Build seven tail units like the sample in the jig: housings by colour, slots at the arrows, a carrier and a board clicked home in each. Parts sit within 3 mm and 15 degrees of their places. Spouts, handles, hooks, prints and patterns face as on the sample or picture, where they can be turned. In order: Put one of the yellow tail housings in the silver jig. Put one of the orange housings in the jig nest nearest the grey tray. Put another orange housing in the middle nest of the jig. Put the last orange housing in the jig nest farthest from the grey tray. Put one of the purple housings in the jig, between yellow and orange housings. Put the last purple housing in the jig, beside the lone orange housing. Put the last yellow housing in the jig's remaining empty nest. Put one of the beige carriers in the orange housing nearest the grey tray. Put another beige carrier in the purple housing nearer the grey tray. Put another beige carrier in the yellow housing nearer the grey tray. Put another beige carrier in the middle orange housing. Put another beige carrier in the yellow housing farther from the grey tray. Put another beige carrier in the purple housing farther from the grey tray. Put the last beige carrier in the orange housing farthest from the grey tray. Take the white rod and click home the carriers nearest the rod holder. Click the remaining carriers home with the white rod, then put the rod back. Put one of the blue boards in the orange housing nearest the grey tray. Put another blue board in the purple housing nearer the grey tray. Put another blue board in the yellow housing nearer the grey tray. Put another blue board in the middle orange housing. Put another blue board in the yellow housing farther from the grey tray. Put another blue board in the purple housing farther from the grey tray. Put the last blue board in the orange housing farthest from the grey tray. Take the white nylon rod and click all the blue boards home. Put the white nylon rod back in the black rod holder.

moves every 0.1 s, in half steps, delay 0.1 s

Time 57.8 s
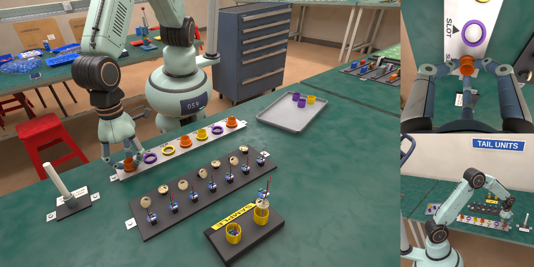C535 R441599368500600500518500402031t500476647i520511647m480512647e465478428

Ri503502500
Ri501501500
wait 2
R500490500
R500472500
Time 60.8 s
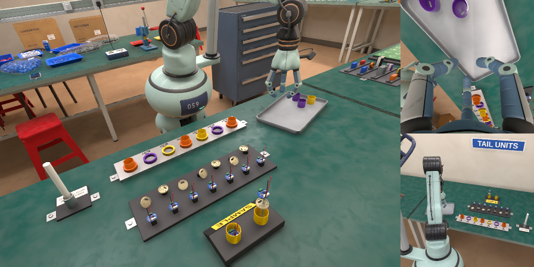C535 R567588432499600500466499406038t500473647i524514647m477513647e515463464

R538502518
R516500507500502498500
hold
hold
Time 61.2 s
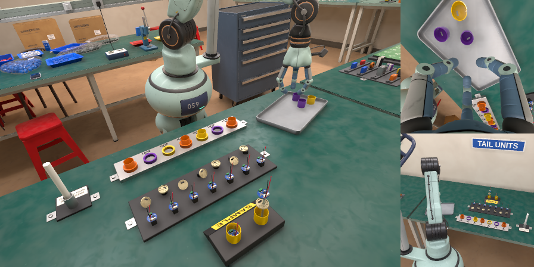C535 R576588437500600500462500408038t500473647i524514647m477513647e520466464

hold
R521508502
R544518507
R552524509
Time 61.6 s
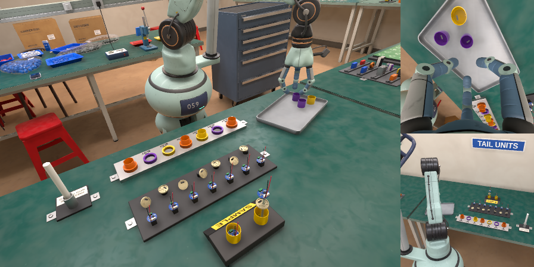C535 R580589437500600500462500408038t500473647i524514647m477513647e521466464

R548526508
R529526505
R510524500
R500514498
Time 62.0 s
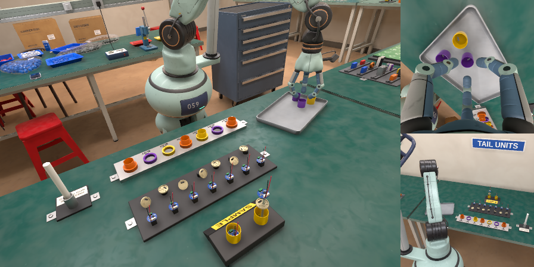C535 R588594438500600500462500408038t500473647i524514647m477513647e529472463

hold
hold
hold
R500512500
R500524500
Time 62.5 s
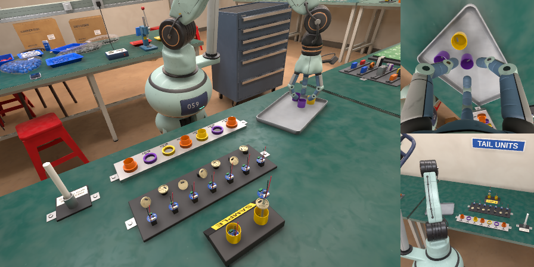C535 R588596438500600500462500408038t500473647i524514647m477513647e529473463

R500526500
R500520502
R500510502
hold
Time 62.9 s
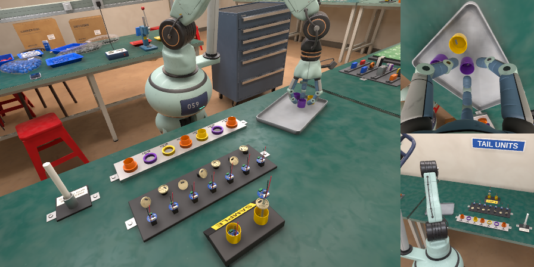C535 R588600438500600500462500408038t500473647i524514647m477513647e531475462

hold
Rt500506500i495497500m505498500
hold
Rt500506500i495497500m505497500
Rt500506500i495497500m505497500
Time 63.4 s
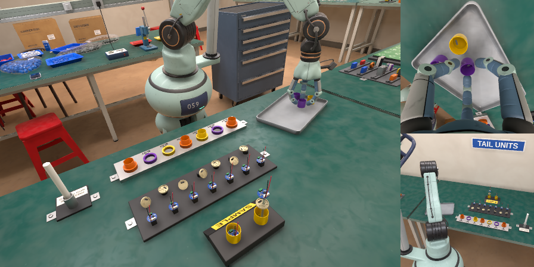C535 R588601438500600500462500408031t500477647i521512647m480512647e532476461

Rt500506500i495497500m504497500
Rt500502499i498499499m502499499
Rt500502498i496498498m503498498
hold
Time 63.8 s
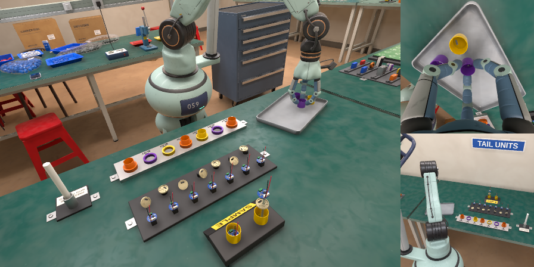C535 R588601438500600500462500408025t500480647i518511648m482511647e532476462

hold
Ri497498498
hold
hold
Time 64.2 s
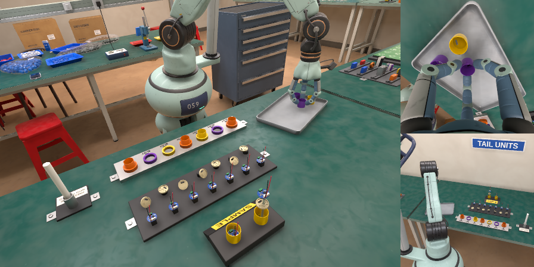C535 R588601438500600500462500408025t500480647i518511647m482510647e532476461

R500484498
R495468497500502500500
R478464492500512500500
R454470484502522502500
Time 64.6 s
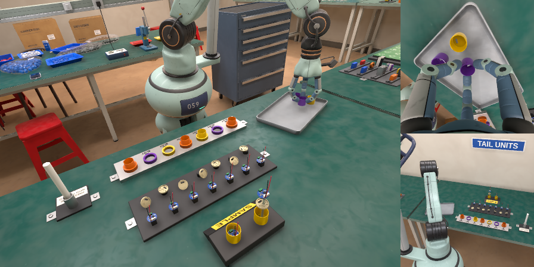C535 R587597438500600500461500408025t500480647i518510647m482510647e530474462

R430478470502532502500
R410488461500540500500
R393492456500546500500
R384492451500552500500
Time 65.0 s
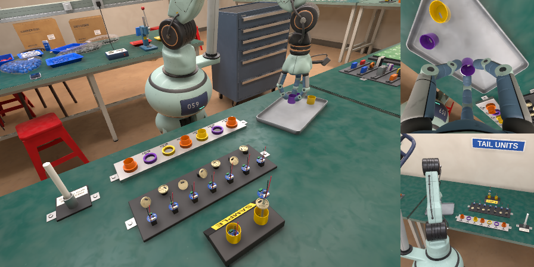C535 R573592432500600500441500419025t500480647i518510647m482510647e520467461

R380492450500554502500
R380492452500556502500
R382492452498558502500
R382494450498556502500
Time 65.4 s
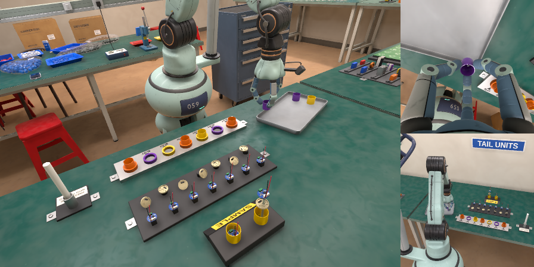C535 R547591422501600501414501449025t500480647i518510647m482510647e507461460

R380494450500554502500
R382496452500554502500
R395500456498550502500
R410506461498544502500
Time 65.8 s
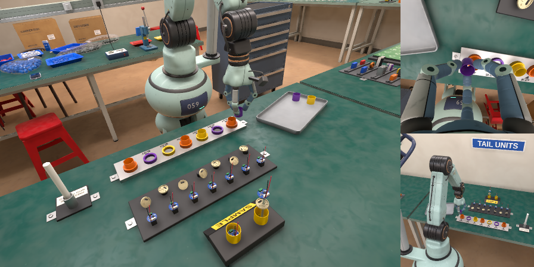C535 R521589412501600501401501489025t500480647i518510647m482510647e496458459

R436516473500538502500
R463522484500532502500
R483516493498518502500
hold
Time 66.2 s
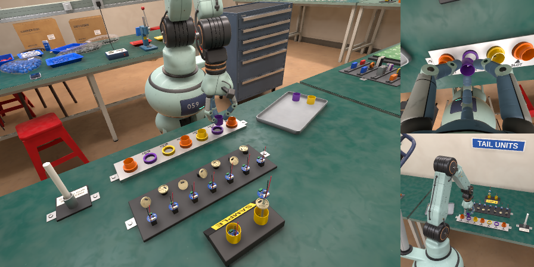C535 R507592405501600501402500519025t500480647i518510647m482510647e493460455

hold
R500500498500500500500
hold
hold
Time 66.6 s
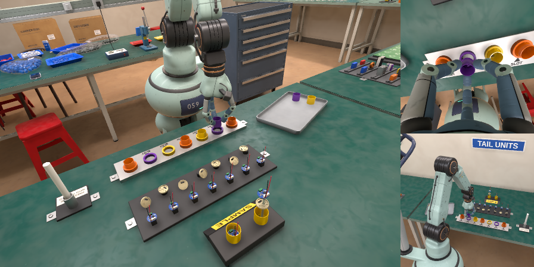C535 R506593405500600500402500521025t500480647i518510647m482510647e493460454

R502508500
R500516500500502500500
R500516500500512500500
R500512500500524500500
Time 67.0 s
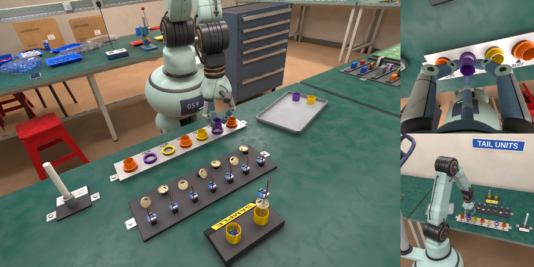C535 R506595405500600500402500522025t500480647i518510647m482510647e493461453

R500508500500540500500
R500506500500552500500
R500506500500544500500
R500508500500528500500
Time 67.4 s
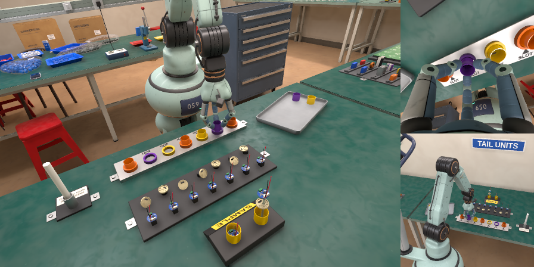C535 R506597405500600500412500548025t500480647i518510647m482510647e494462451

R500508500500514500500i498497499m504499498
R500508500
hold
hold
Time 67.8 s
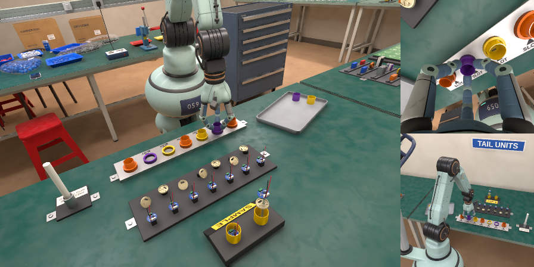C535 R506598405500600500419500559025t500480647i519510647m483511646e494462450

hold
Rt500501500i498499500m501499500
Rt500501500i499500500m500500501
Rt500498500i502501500m498501500
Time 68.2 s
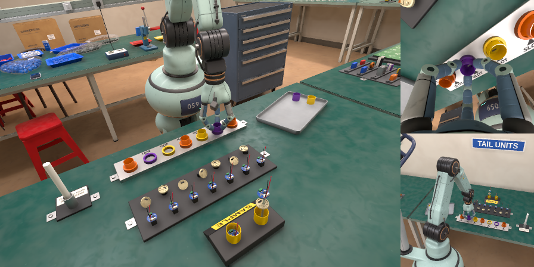C535 R506599405500600500419500559025t500480647i519510647m483511646e494463450

Rt500496500i504502500m496502500
Rt500493499i505503499m495503499
Rt500495500m496502500
Ri502502500
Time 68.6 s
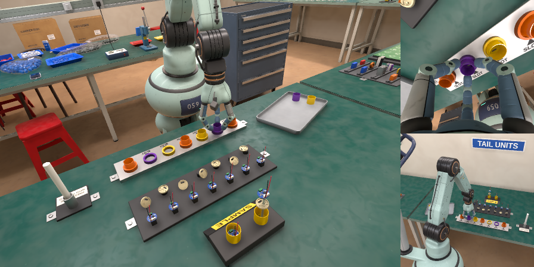C535 R506599405500600500419500559033t500476647i522511647m480513646e494463450

Ri500501500
Rm499500500
hold
R500490500
R500472500
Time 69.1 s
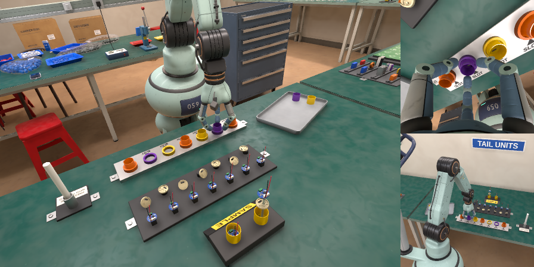C535 R506598405500600500419500559038t500473647i524513647m477514646e494463450

R514466508500496500500
R536476522500490500500
R563488538500486500500
R588494550500482500500
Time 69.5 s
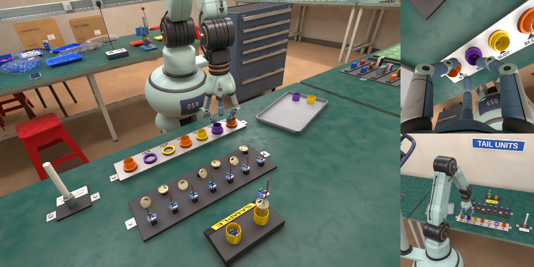C535 R511593408500600500416500555038t500473647i524513646m477514646e494460455

R604498559502478500500
R611500564502476500500
R615500567500474498500
R618500569502472498500
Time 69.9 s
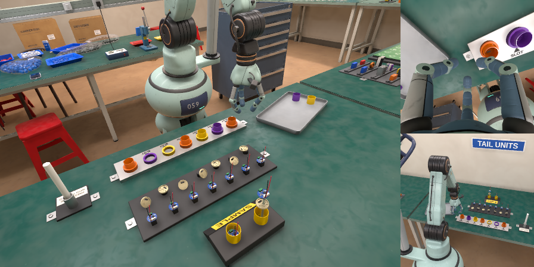C535 R537592423499600499407499538038t500473647i524513646m477514646e503459461

R615500567502472498500
R615498567502472498500
R618498569502474498500
R618498569502474500500
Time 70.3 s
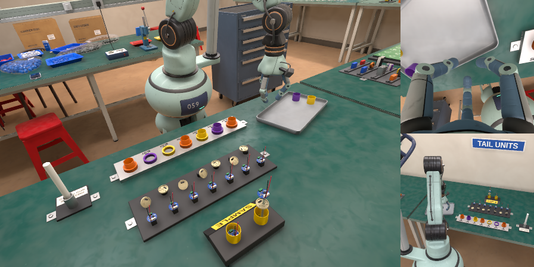C535 R559592435499600500402499520038t500473647i524513646m477514646e511461464

R611498564502474500500
R599498558502476498500
R579500547502480498500
R557504533502484498500
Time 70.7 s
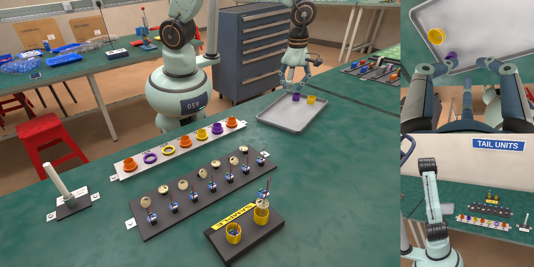C535 R581591448499600500400499502038t500473647i524513646m477514646e523466467

R534504520500488498500
R516502509
hold
hold
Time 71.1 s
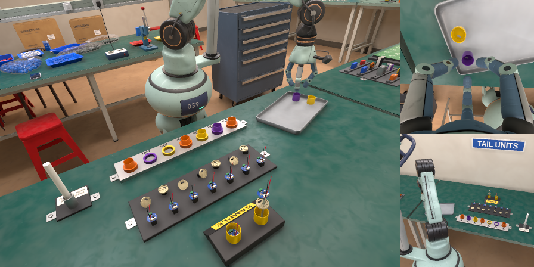C535 R588592452500600500400500495038t500473647i524513646m477514646e528469469

R498518498
R498534498
R500536498
R500528498
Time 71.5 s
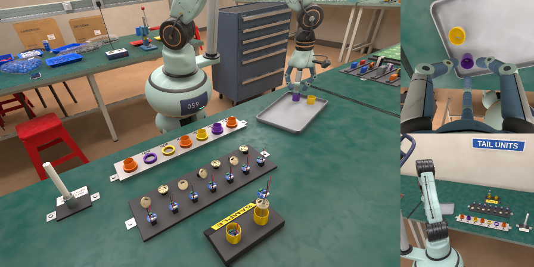C535 R587597452500600500400500495038t500473647i524513646m477514646e530471468

R500522498
R500516500
R500508500
hold
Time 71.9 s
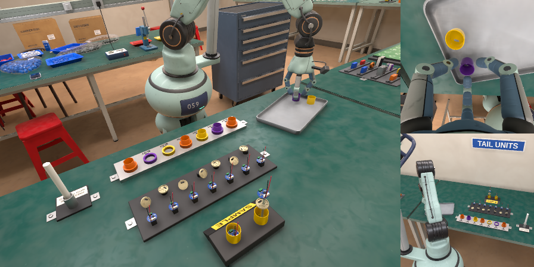C535 R587601452500600500400500495038t500473647i524513646m477514646e532473467

hold
Rt500505500i496498500m503498500
hold
Rt500506500i496498500m503498500
Rt500506500i496498500m504498500
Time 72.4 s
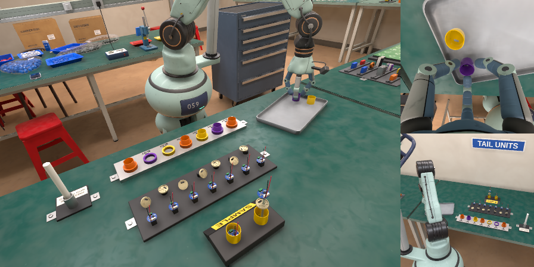C535 R587601452500600500400500495031t500477647i521512647m479512646e532473467

Rt500505500i496498500m504498500
Rt500506500i496498500m504498500
Rt500502499i498499499m501499499
Rt500502498i497498498m502498498
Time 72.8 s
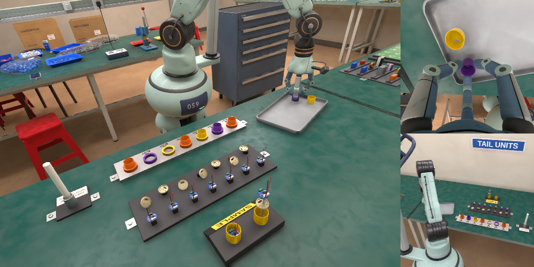C535 R587601452500600500400500495025t500482648i518511647m481512647e532473467

hold
Rt500502499
hold
hold
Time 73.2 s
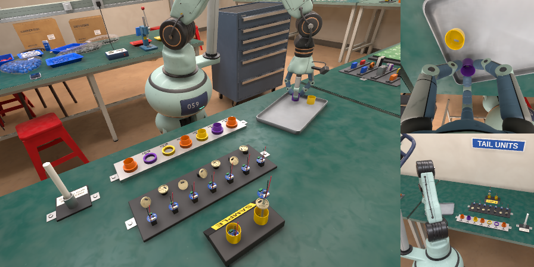C535 R587601452500600500400500495025t500481647i518511646m481511646e532473467

R500482500
R498464498
R478462488
R452468472502502500500
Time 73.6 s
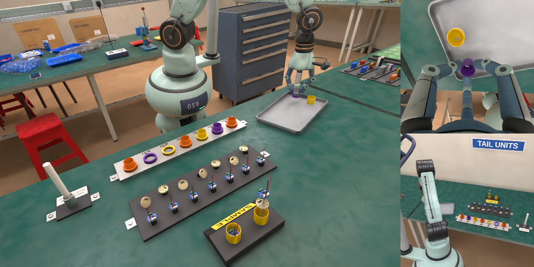C535 R587596451500600500400500495025t500481647i518510646m481511646e530471468

R425476456502504500500
R407482445500504502500
R394484437498504502500
R387486435
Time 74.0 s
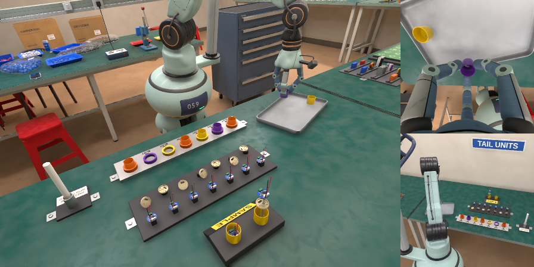C535 R570591441500600500400500498025t500481647i518510646m481511646e519464466

R383490433500504500500i498498499m503500500
R380492432500506502500
R382494429498506502500
R382496429498506502500
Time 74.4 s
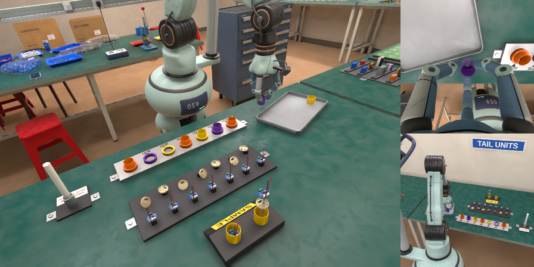C535 R544589427501600501400501501025t500481647i518510646m481512647e505459464

R380496430
R380498430498504502500
R380500430498506502500
R380500430500506502500i498499499m502498499
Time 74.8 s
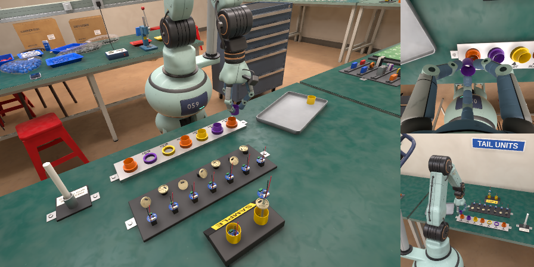C535 R519588412501600500400501505025t500481647i518510646m481512647e496457461

R380502430500506502500
R380504430498506502500
R382506431498506502500
R380508432
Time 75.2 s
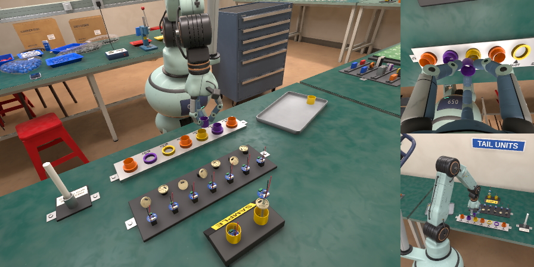C535 R493588397501600501400501510025t500481647i519511646m481511647e489459454

R380510430498504502500
R384512431498504502500
R394512437498504502500
R409514447500504502500
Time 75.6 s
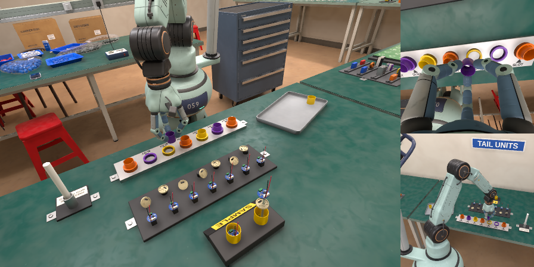C535 R468590383501600500401501513025t500481647i519511646m481511647e480464443

R432514459500504502500
R452514470
R475508484498502502500
hold
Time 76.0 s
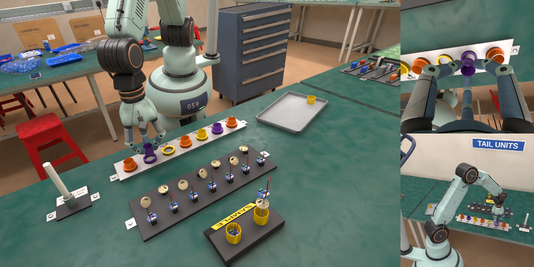C535 R454593375501600501401501515025t500481647i519511646m481511647e472471436

hold
hold
R502510502
R504520501500498500500
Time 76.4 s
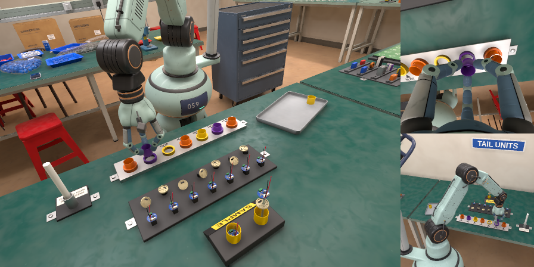C535 R454594375500600500401500515025t500481647i519511646m481511647e472471435

R504518501500488500500
R502510500500476500500
R500506500500458500500
R500508500500448500500
